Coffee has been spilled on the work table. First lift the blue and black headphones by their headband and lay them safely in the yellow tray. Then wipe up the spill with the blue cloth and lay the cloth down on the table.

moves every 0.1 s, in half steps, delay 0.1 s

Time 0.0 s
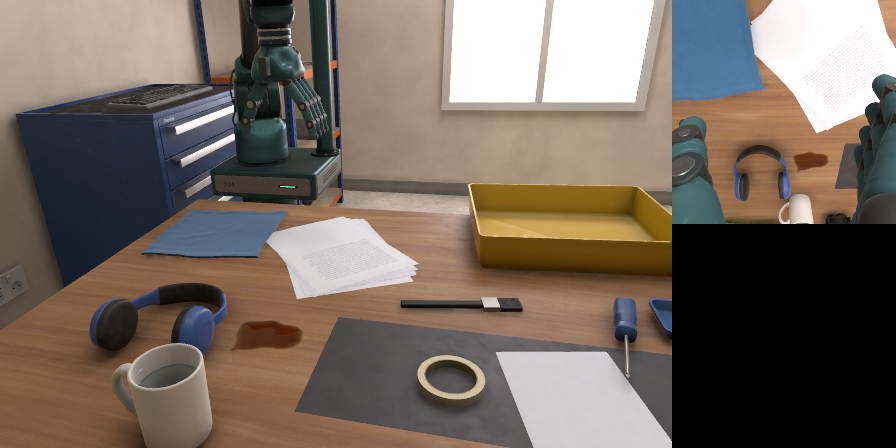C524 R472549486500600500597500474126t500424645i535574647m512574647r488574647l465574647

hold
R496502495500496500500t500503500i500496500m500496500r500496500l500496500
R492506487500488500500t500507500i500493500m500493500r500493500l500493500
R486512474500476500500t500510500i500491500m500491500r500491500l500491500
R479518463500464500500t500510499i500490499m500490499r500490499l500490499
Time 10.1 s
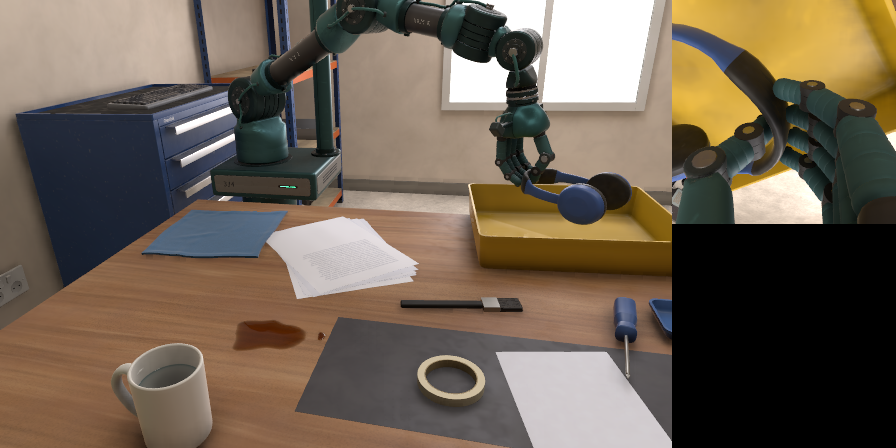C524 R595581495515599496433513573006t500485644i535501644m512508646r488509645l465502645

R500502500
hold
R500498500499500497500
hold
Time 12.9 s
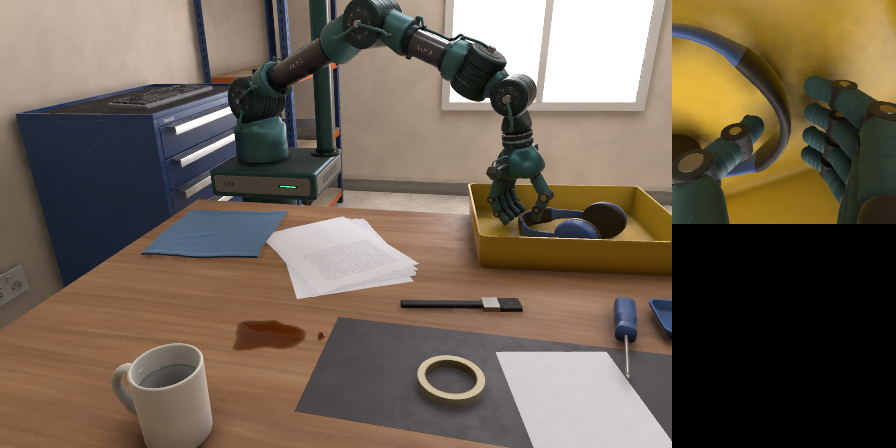C524 R596600495517599496433515573032t500473645i535523647m512524647r488524646l465523646

R487416501
R482406502500502500500
R467408503502508501500
R448418502503520502500
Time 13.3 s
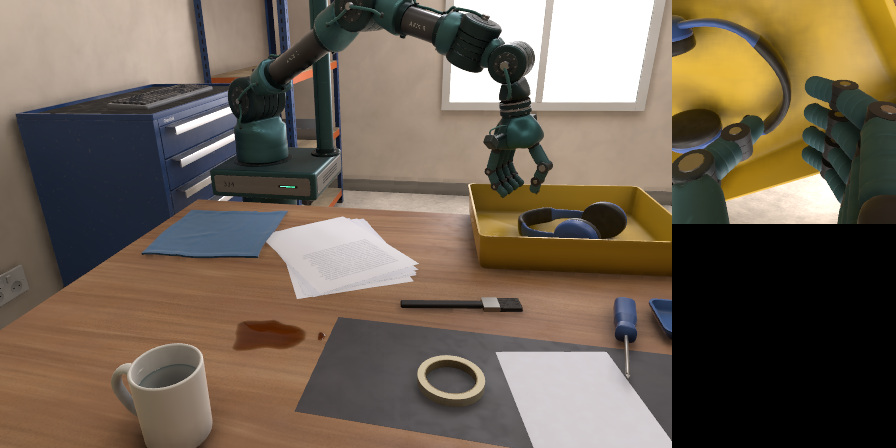C524 R594586495517598495433515573032t500474645i535524647m512524647r488524646l465524646

R431442503506532502500t500497499i500503500m500503499r500504500l500503500
R416466505509542501500t500494499i500507500m500507499r500507500l500507500
R409486505509548501500t500490500i500510500m500510500r500510500l500510500
R407496507508550503500t500488500i500511500m500511500r500511500l500511500
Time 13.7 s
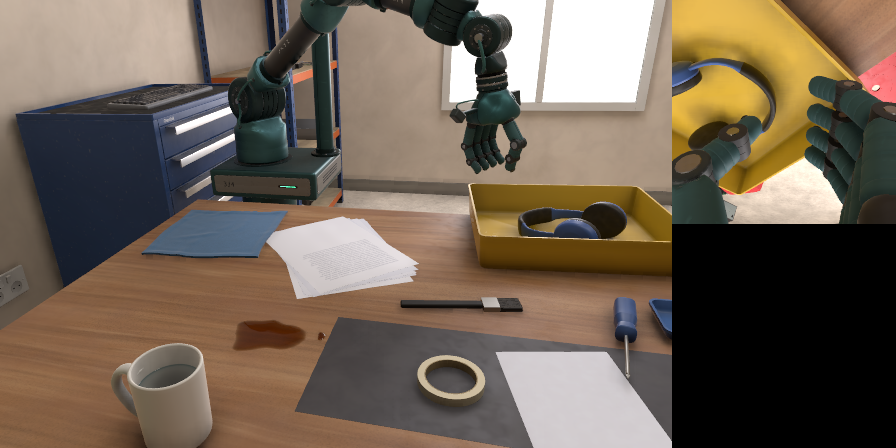C524 R581574496515599496449512585037t500472644i535526647m512526646r488527646l465526646

R406502506508552503500t500487500i500511500m500511500r500511500l500511500
R407504504511552502500t500487500i500511500m500511500r500511500l500511500
R407504504511552502500t500491500
R409504505508552503500
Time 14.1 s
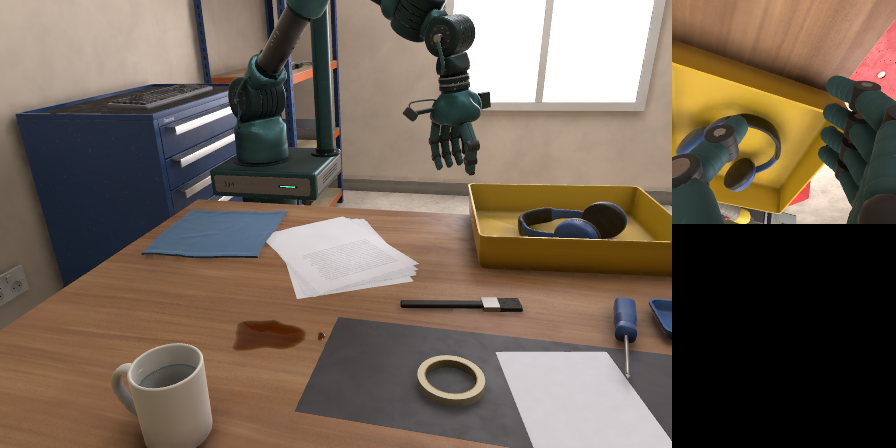C524 R560574497513599497487505599065t500458644i535541647m512541646r488541646l465541647

R407502507508552503500
R406502506508552503500
R409502505508552503500
R409504505505552503500
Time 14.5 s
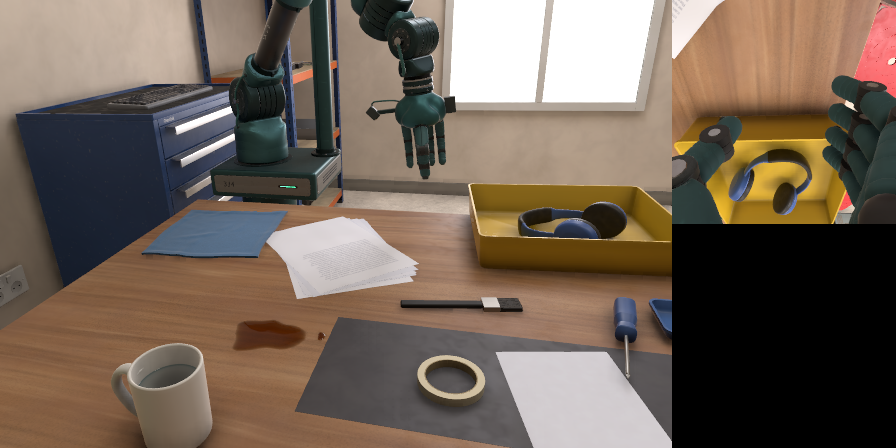C524 R541574499511599498523500597071t500455644i535544647m512544646r488544646l465544647

R409504505505552503500
R407504507508552503500
R407502504506552502500
R406502506505552503500
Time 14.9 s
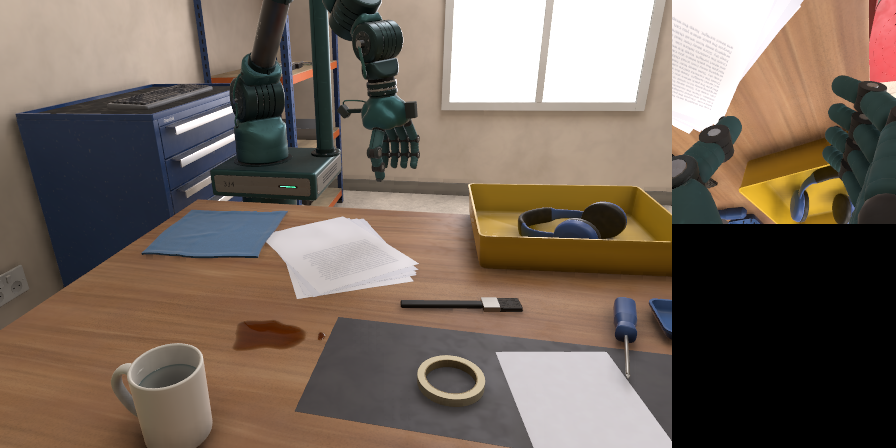C524 R525575500509600498552497585071t500455644i535544647m512544646r488544646l465544647

R409502505505552503500
R407502507505552503500
R409504505505552503500
R409504505505552503500
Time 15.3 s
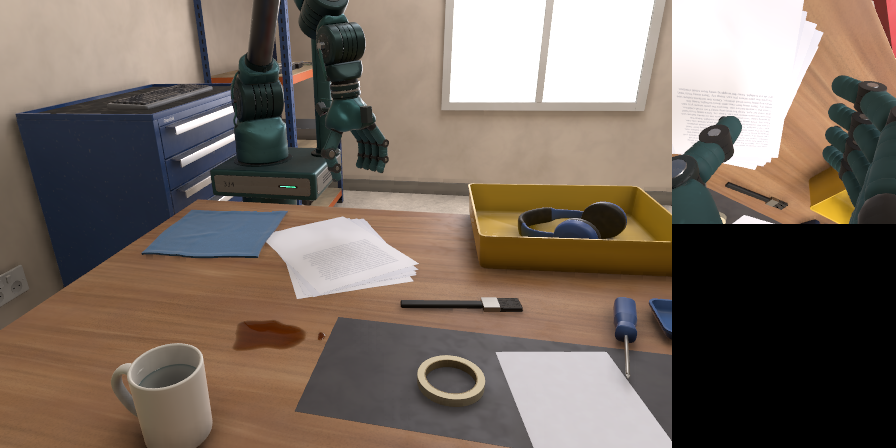C524 R504575501507600498582495557071t500455644i535544647m512544646r488544646l465544647

R406504506505552503500
R407502507503552502500
R409502505503552502500
R407502504502552504500
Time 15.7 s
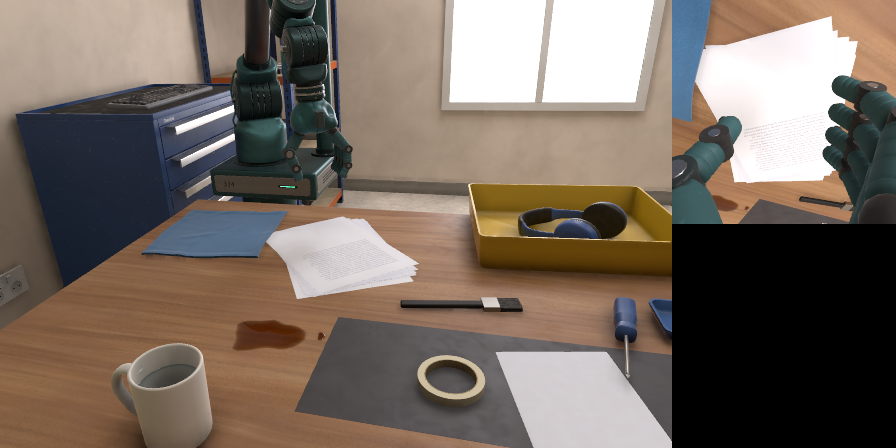C524 R485576503505600499597495523071t500455644i535544647m512544646r488544646l465544647

R407504504504552505500
R409504505504552505500
R406504506503552502500
R406506506501552503500
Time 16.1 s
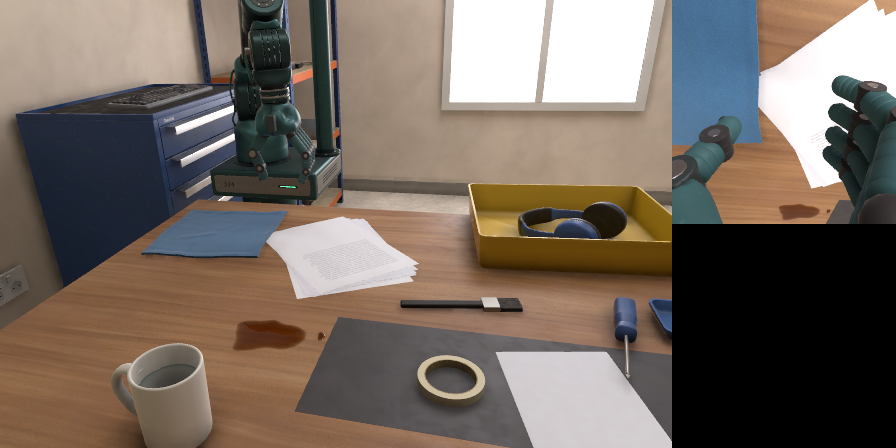C524 R467577503503600500599497487071t500455644i535544647m512544646r488544646l465544647

R403514506502550504500
R403524506502546504500
R406536506501538503500
R415548507501528503500
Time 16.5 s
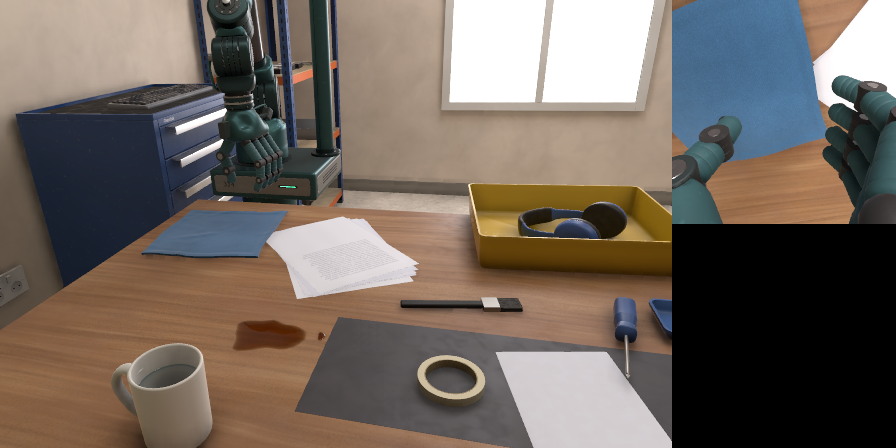C524 R447580505501600500589499455071t500455644i535544647m512544646r488544646l465544647

R427554505501516503500
R437560505499508502500
R448554502
R463542502
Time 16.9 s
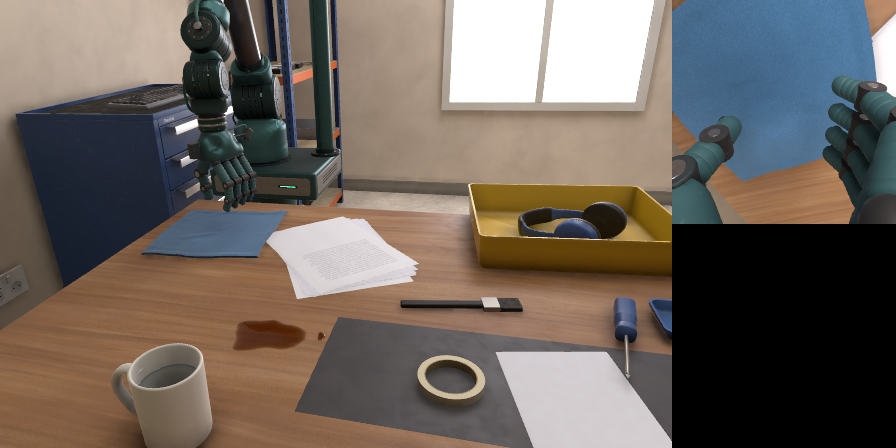C524 R433591506501600500584500445071t500455644i535544647m512544646r488544646l465544647

R478526500
hold
hold
hold
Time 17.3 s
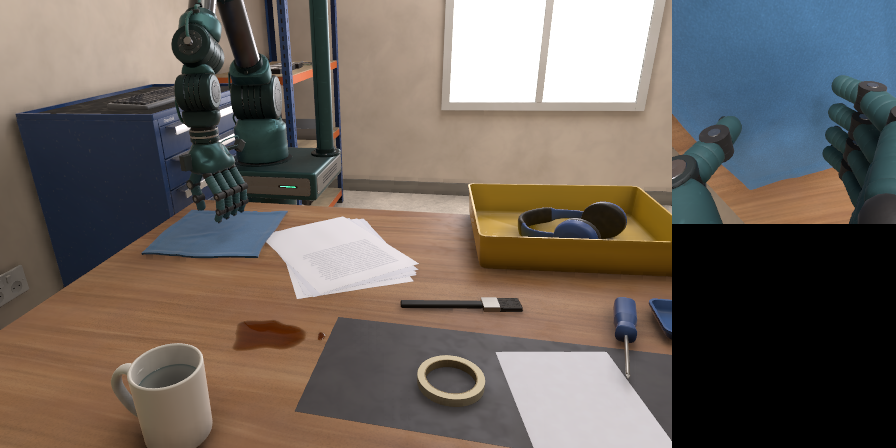C524 R429596506500600500584500445071t500455644i535544647m512544646r488544646l465544647

hold
R500512500
R500524500
R500536500502500501500
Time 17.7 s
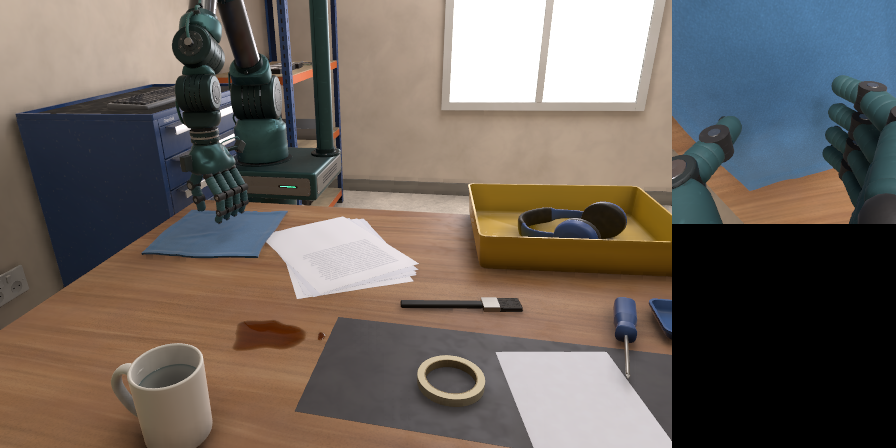C524 R429597506500600500584500446071t500455644i535544647m512544646r488544646l465544647

R500538500
R502536501
R500528500
R499516502
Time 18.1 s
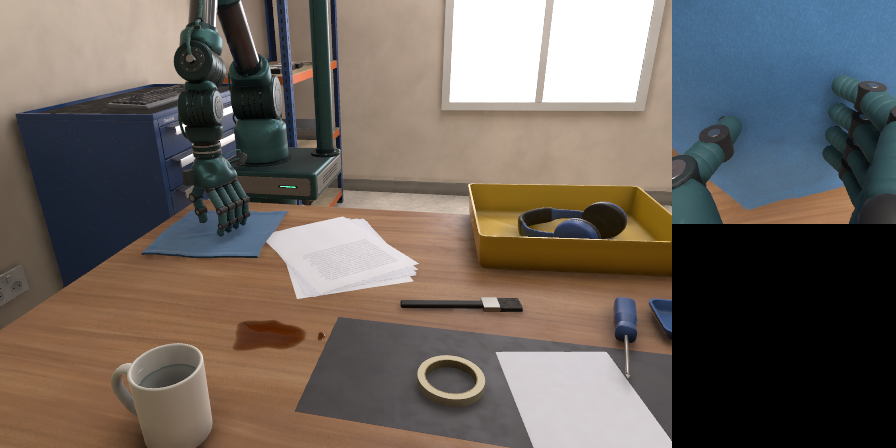C524 R429604506500600501584501445071t500455644i535544647m512544646r488544646l465544647

R499506502
hold
hold
hold
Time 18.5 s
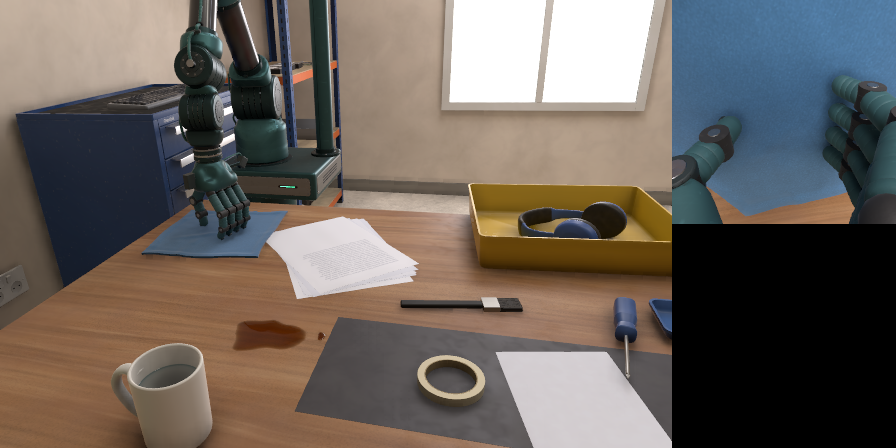C524 R429606506500600500584500446071t500455644i535544647m512544646r488544646l465544647

R500502500
R500504500
R500506500
R500506500t500502500i500498500m500498500r500498500l500498500
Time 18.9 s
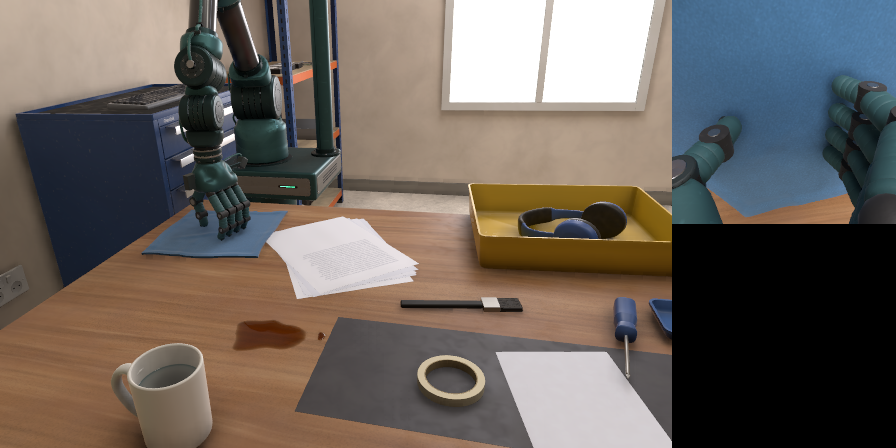C524 R429606506500600500584500446071t500455644i535544647m512544646r488544646l465544647

R500506500t500505500i500495500m500495500r500495500l500495500
hold
Rt500505500i500495500m500495500r500495500l500495500
Rt500505500i500495500m500495500r500495500l500495500
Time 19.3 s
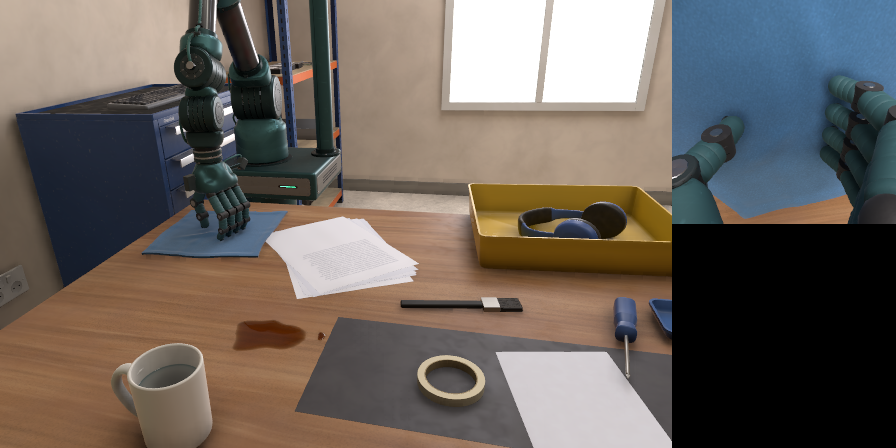C524 R429607506500600500584500446066t500457644i535541647m512541646r488541646l465541646

R500506500t500505500i500495500m500495500r500495500l500495500
Rt500505500i500495500m500495500r500495500l500495500
Rt500505500i500495500m500495500r500495500l500495500
Rt500505500i500495500m500495500r500495500l500495500
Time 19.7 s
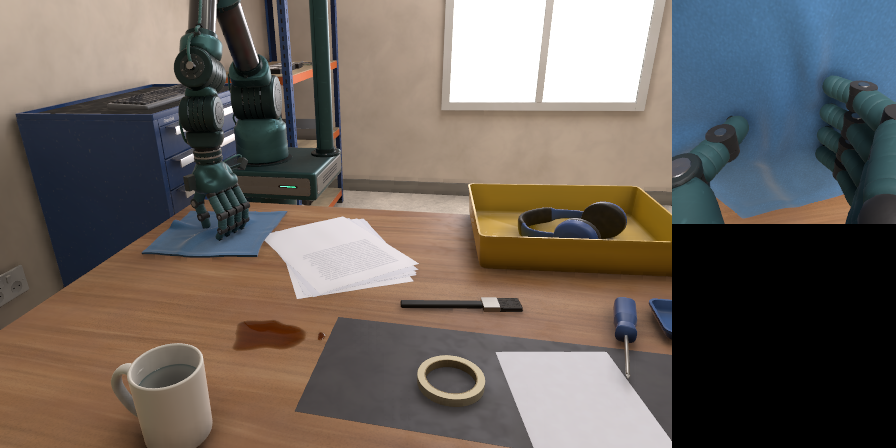C524 R429607506500600500584500446057t500461644i535536647m512536646r488536646l465536646

R499504502t500505500i500495500m500495500r500495500l500495500
Rt500505500i500495500m500495500r500495500l500495500
R499506502t500505500i500495500m500495500r500495500l500495500
Rt500505500i500495500m500495500r500495500l500495500
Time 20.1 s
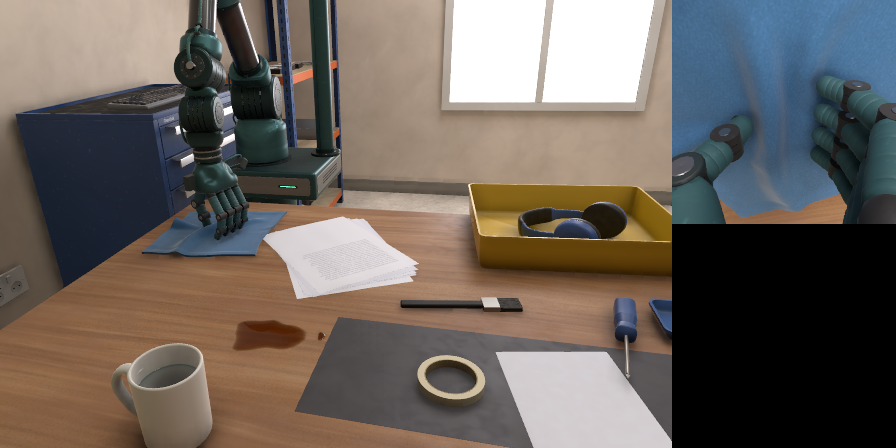C524 R429607506500600500584500446048t500465645i535532647m512531646r488531646l465531646

Rt500505500i500495500m500495500l500495500
Rt500505500i500495500m500495500r500496500l500495500
R499504502t500506500i500495500m500496500r500496500l500495500
Ri500495500m500496500r500496500l500495500
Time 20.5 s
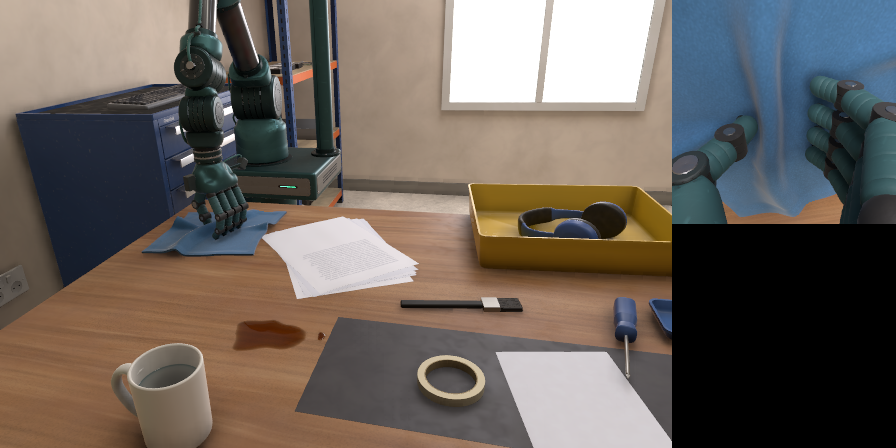C524 R429607506500600500584500446040t500469645i535527646m512526646r488527646l465526646

Rt500506499i500495500m500496500r500496500l500495500
R500506500t500506499i500495500m500496500r500496500l500495500
Ri500495500m500496500r500496500l500496500
Rt500505500i500495500m500496500r500496500l500496500
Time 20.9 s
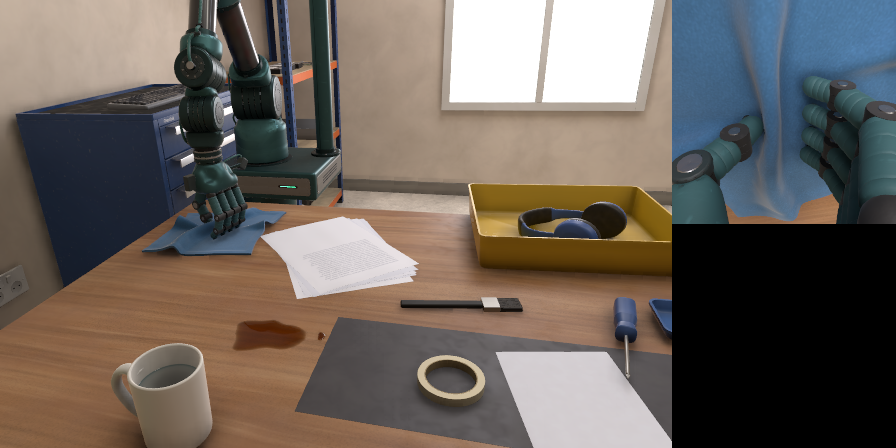C524 R429607506500600500584500446030t500474644i535521646m512522646r488522646l465521646

Ri500495500m500496500r500496500l500496500
Rt500504500i500496500m500496500r500496500l500496500
Rt500504500i500496500m500496500l500496500
Rt500504500i500496500r500496500l500496500
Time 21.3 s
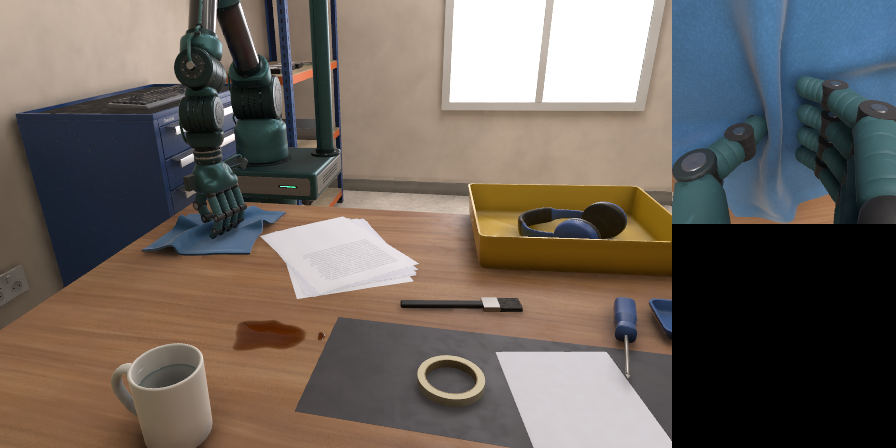C524 R429607506500600500584500446023t500477644i535517646m512518646r488518646l465518646

Rt500504500i500496500m500496500l500496500
Rt500504500i500496500r500497500l500496500
Rt500504500i500496500m500497500r500497500l500496500
Rt500504500i500496500m500497500r500497500l500496500
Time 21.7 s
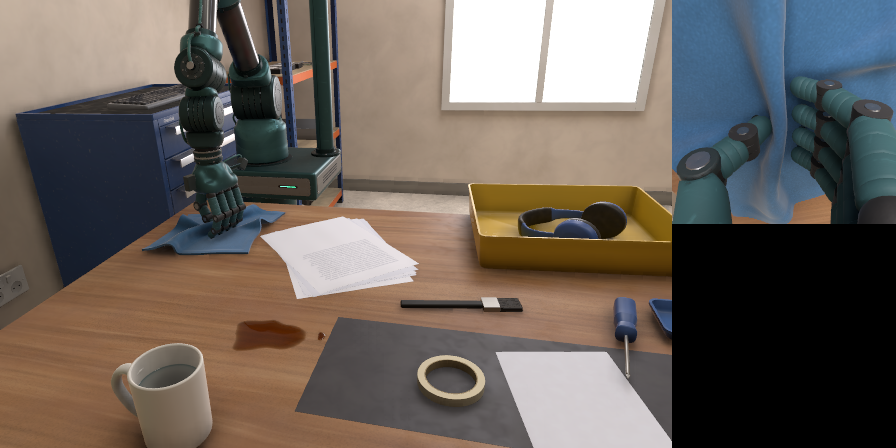C524 R429607506500600500584500446015t500481644i535512646m512514646r488514646l465513646

Rt500504501i500496501m500497501r500497501l500496501
Rt500504500i500496500m500497501r500497501l500496500
Rt500505500i500495500m500496500r500496500l500495500
Rt500505500i500495500m500495500r500495500l500495500
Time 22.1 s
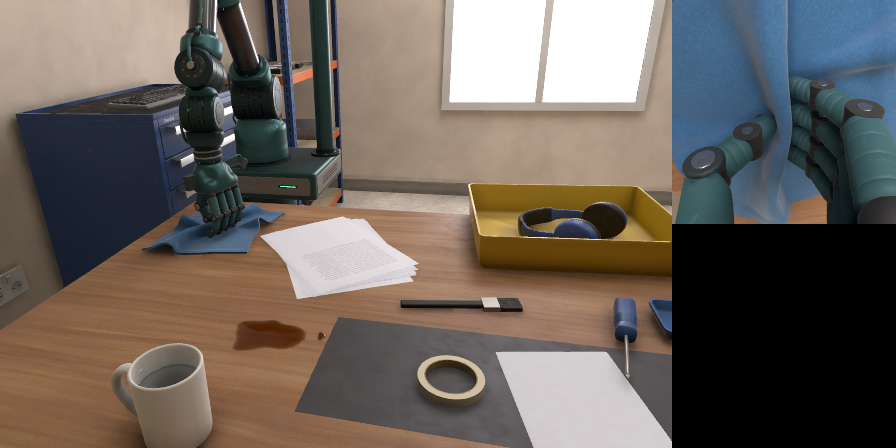C524 R429607506500600500584500446008t500484644i535508647m512511647r488511647l465509647

Rt500505500i500495500m500495500r500495500l500495500
R499504502t500505500i500495500m500495500r500496500l500495500
Rt500501500i500495500m500495500r500495500l500495500
Rt500501499m500494500r500494500
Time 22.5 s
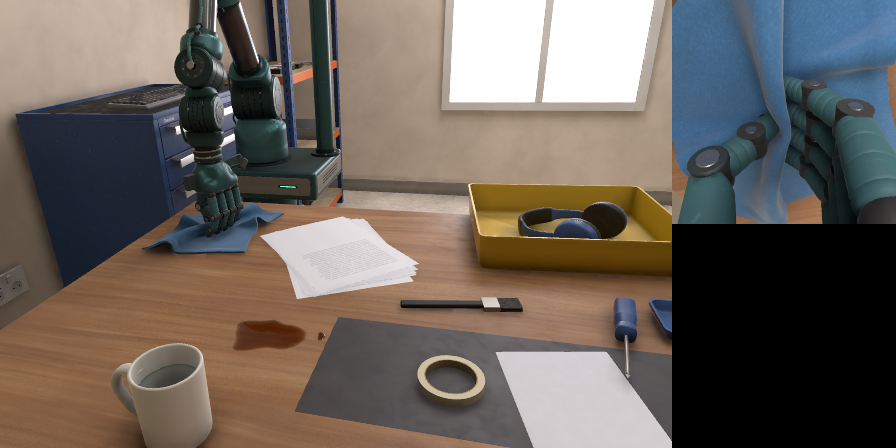C524 R429607506500600500584500446003t500486645i535503647m512508647r488507647l465504647

Rm500493499
Rt500508497i500498499m500496498r500497498l500498499
Rt500519492i500494497m500493496r500494496l500494497
Rt500528485i500490495m500490494r500490494l500491495
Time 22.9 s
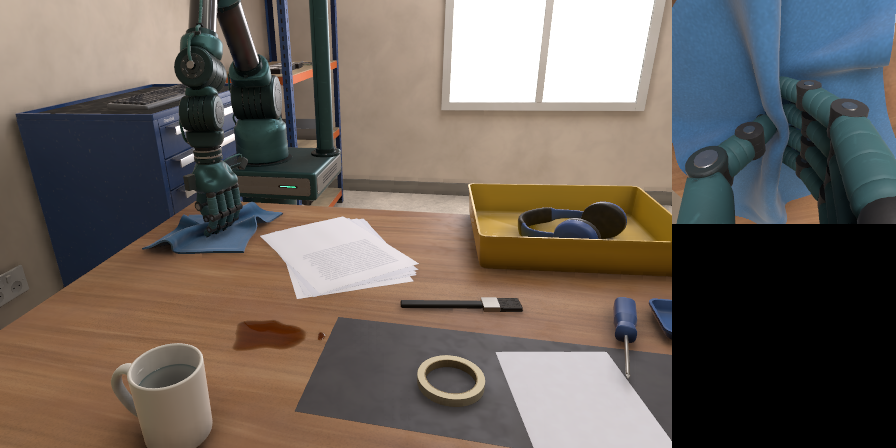C524 R429606506500600500584500446002t500484645i535500647m512505648r488505647l465501647

Rt500530483i500490495m500488494r500488494l500491495
Rt500528484
hold
Rt500526485i500499499
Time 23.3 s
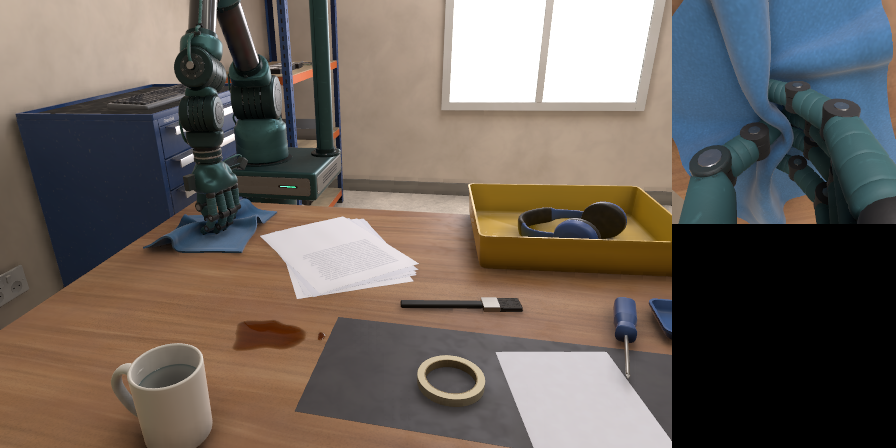C524 R429607506500600500584500446000t500489644i535491642m512506647r488507647l465492642

hold
Rl500499500
hold
hold
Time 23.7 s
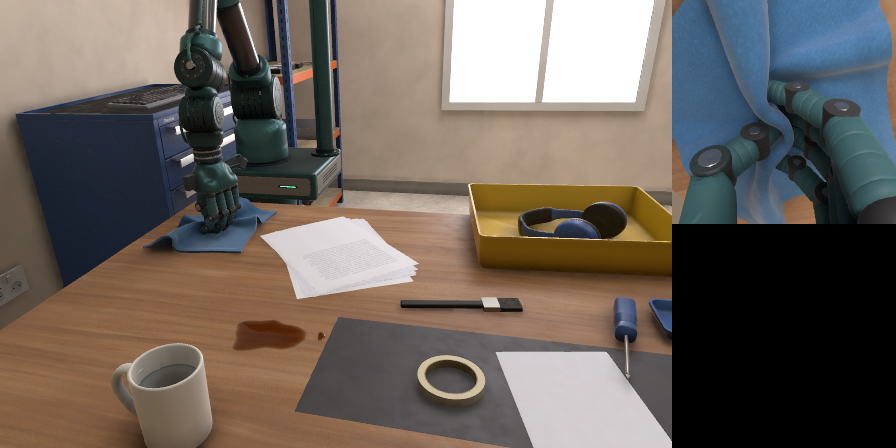C524 R429607506500600500584500445000t500489644i535490642m512506647r488507647l465492642

hold
hold
hold
R501484498
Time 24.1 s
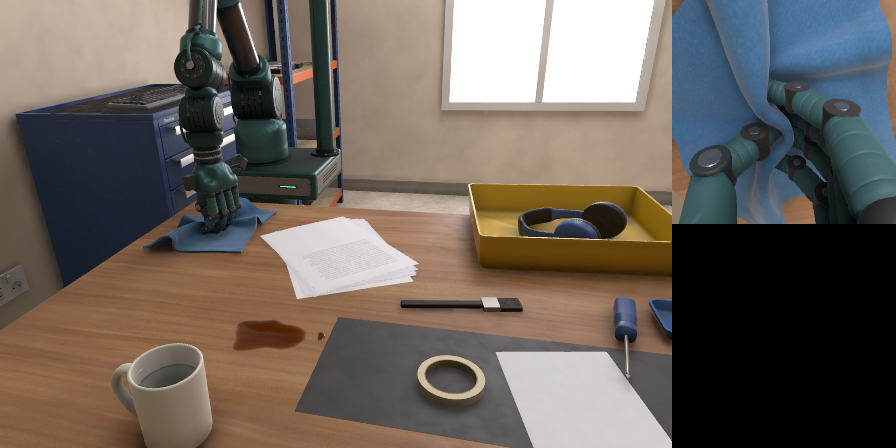C524 R429607506500600500584500445000t500490644i535490642m512507647r488507647l465492642

R503466495
R504438493
R505416489
R504398486
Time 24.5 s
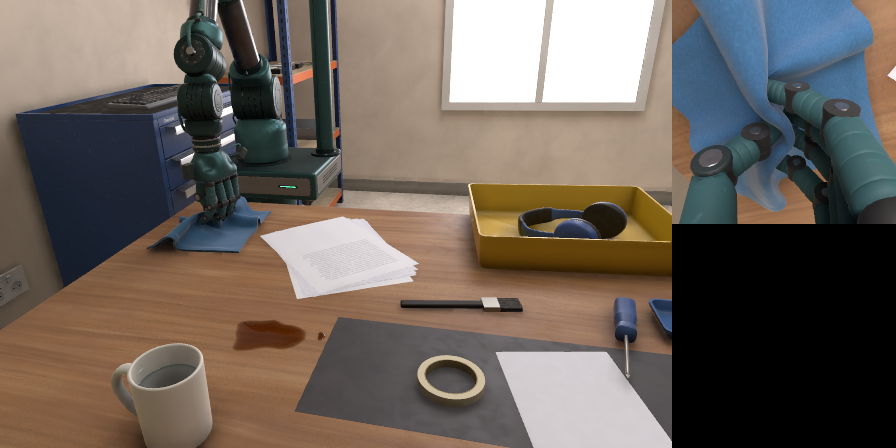C524 R429598505500600500584500446000t500490644i535490641m512507647r488507647l465491642

R506394483
R511396472498504499500
R517404456497508498500
R525418435494514498500
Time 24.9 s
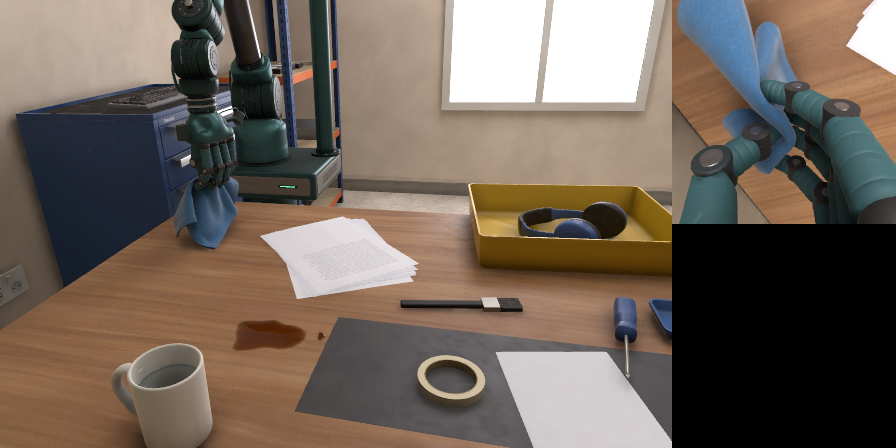C524 R431577501500600499583499444000t500491644i535490641m512507647r488508647l465491642

R533434416491518499500
R541460400489522498500
R543478394488524497500
R546492389487526494500
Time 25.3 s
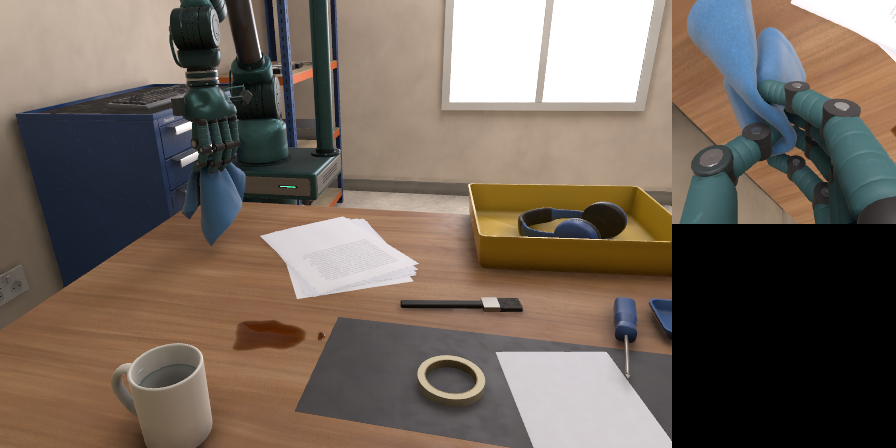C524 R438566483501600493575495434000t500491643i535490641m512507647r488508647l465491642

R543496390487526494500
R545498386487526494500m500485494
R544498388484526495500
R545498386485526493500
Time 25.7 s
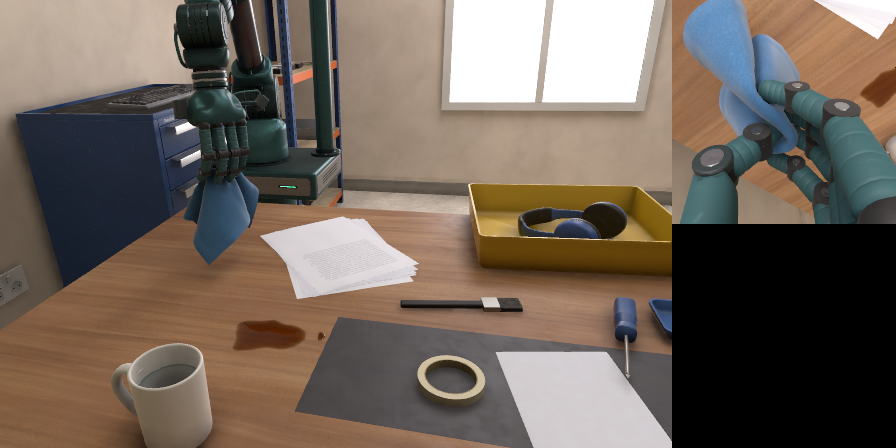C524 R447564461502599485562487422000t500492643i535490641m512508648r488509648l465491642

R544498388485524493500
R544498388487524491500
R543498390487526491500
R542500387485526490500
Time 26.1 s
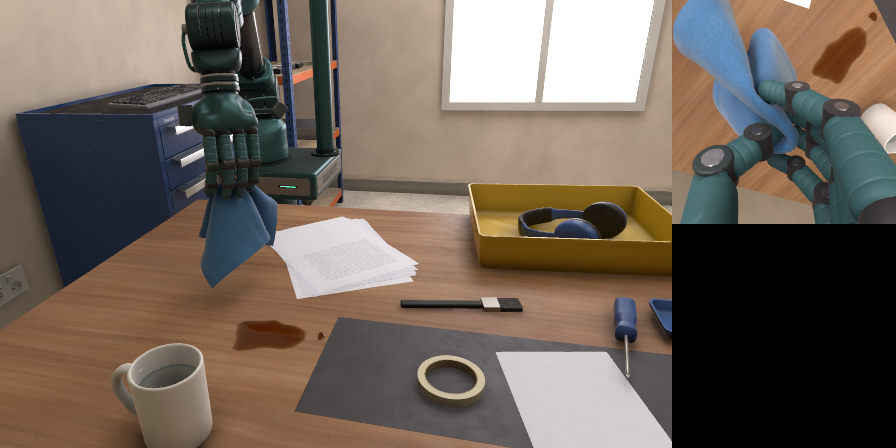C524 R455564438504597476546477415000t500493643i535490641m512508648r488509648l465491642

R545498386485526490500
R546498389485524490500r500484493
R544502388486524489500
R541516396488522490500
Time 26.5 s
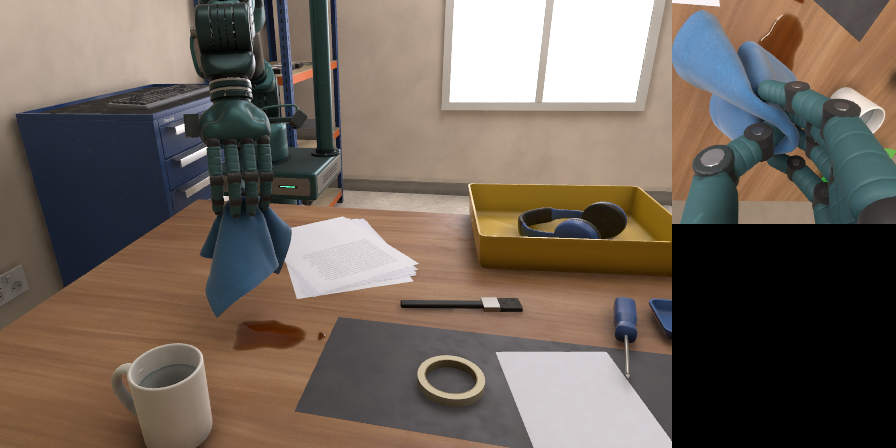C524 R464563416505594466529466410000t500493643i535490641m512508648r488509648l465491642

R537532410488520490500
R529556438491516492500
R516576465492512495500
R507588490495506497500
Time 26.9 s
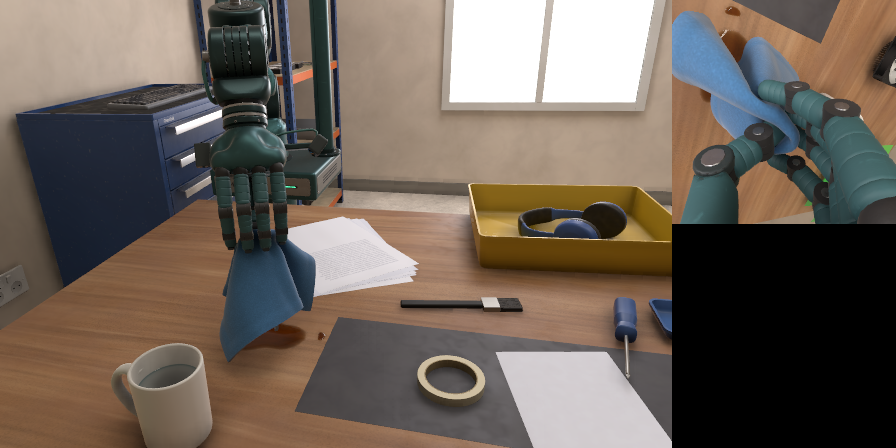C524 R470569400506592460516460410000t500493643i535490641m512508648r488509648l465491642

R503588507
R497588515
R498586518
R495576518
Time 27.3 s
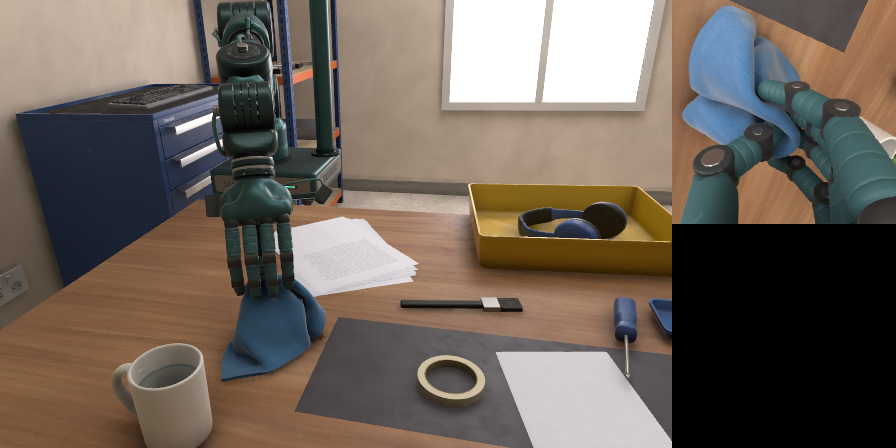C524 R471587400506591458513458410000t500493643i535490641m512508648r488509648l465491642

R498566518
R498548513
R498538511
R498520506
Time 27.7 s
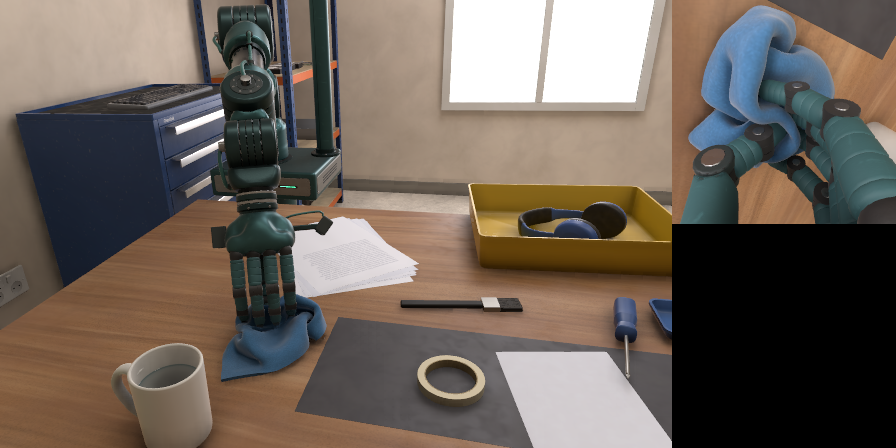C524 R471601404506591458513458410000t500493643i535490641m512508648r488509648l465491642

hold
hold
hold
R496504499
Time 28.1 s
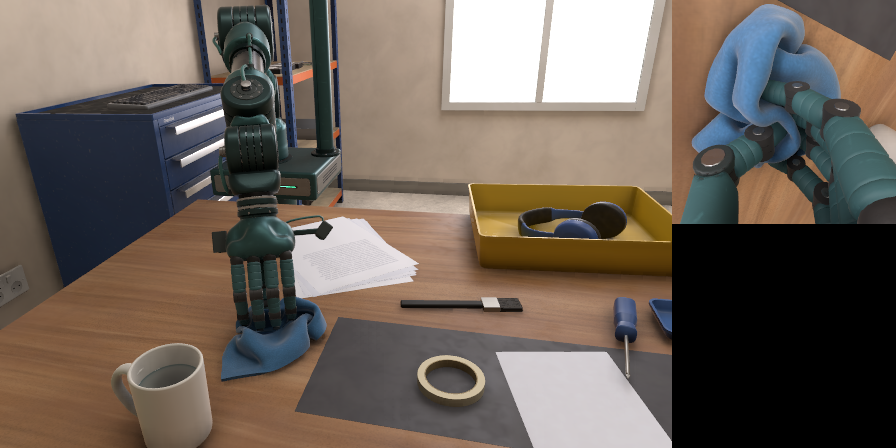C524 R471603404506591458513457410000t500493643i535490641m512508648r488509648l465491642

R485504497
R476506501
R467506510
R475508520
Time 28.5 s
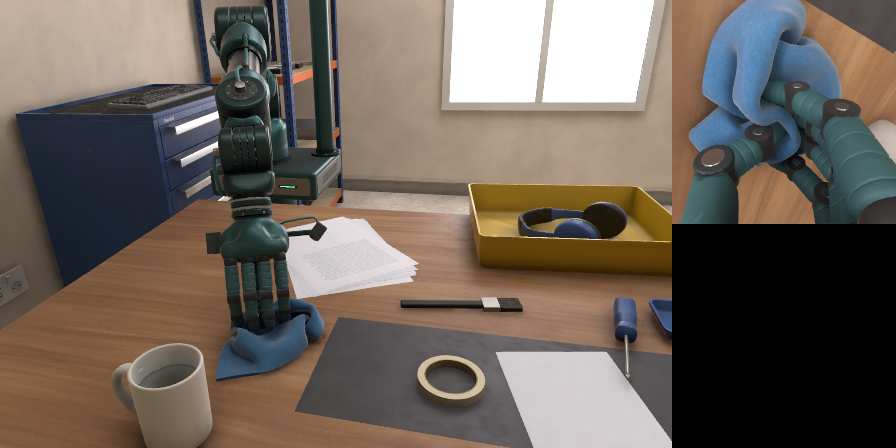C524 R469603404506591458513458410000t500493643i535490641m512508648r488509648l465491642

R492508531
R517512533
R537512527
R552512515
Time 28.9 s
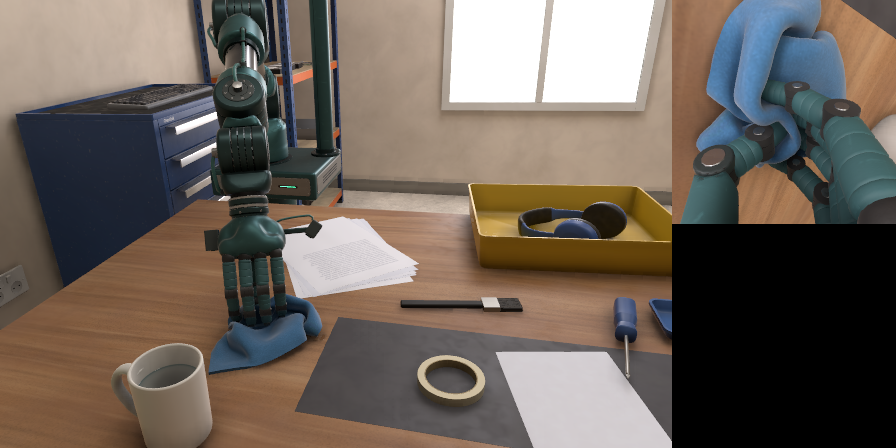C524 R467604409506590458513457411000t500494642i535490641m512508648r488510648l465491642

R560510503
R561508490
R557504478
R547500464
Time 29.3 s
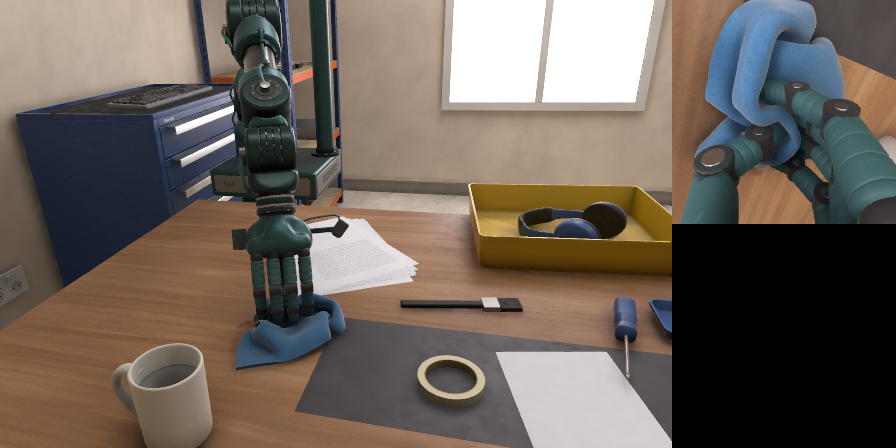C524 R478604409506590458513457410000t500494642i535490641m512508648r488510648l465491641

R524498451
R499494447
R471492450
R450494460
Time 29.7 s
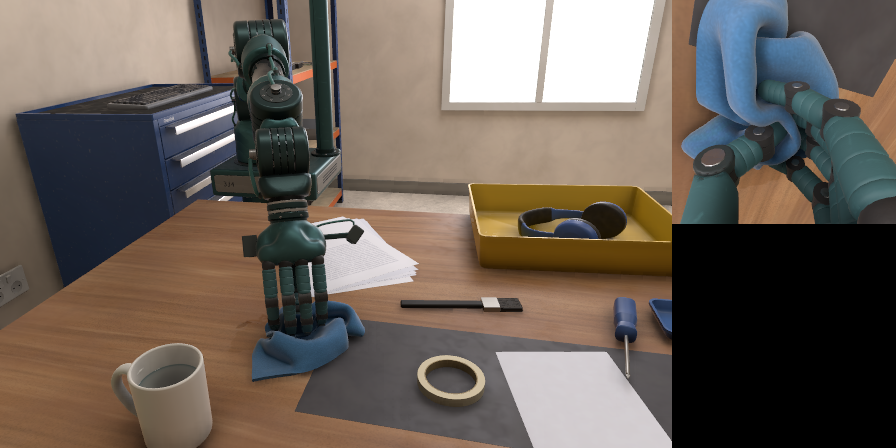C524 R482603400506591458513458410000t500494642i535490641m512508648r488510648l465490641

R436498470
R430500483
R425502494
R428504508
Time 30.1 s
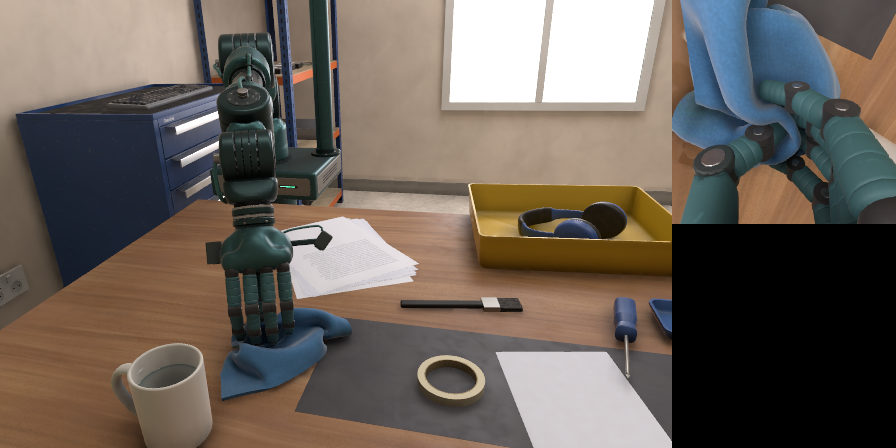C524 R471603395506591458513458410000t500494642i535490641m512508648r488510648l465490641

R429506521
R437506535
R453506551
R477510561
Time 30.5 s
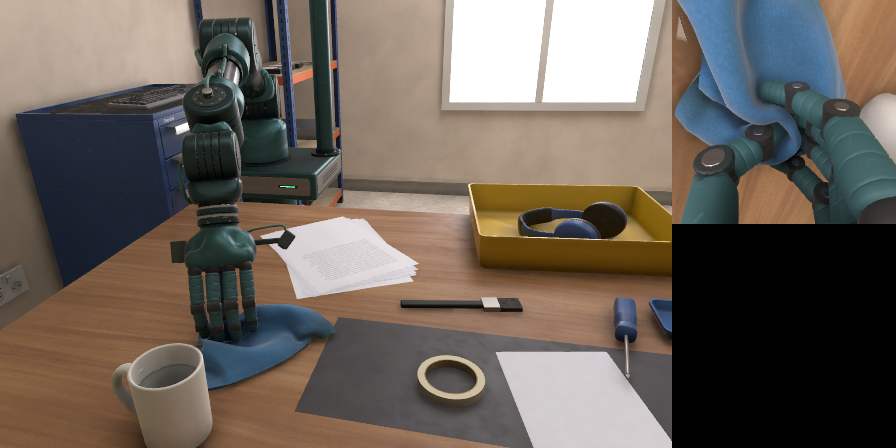C524 R456604400506590458513457410000t500494642i535490641m512508648r488510648l465491642

R506514564
R532516557
R555518548
R571520534
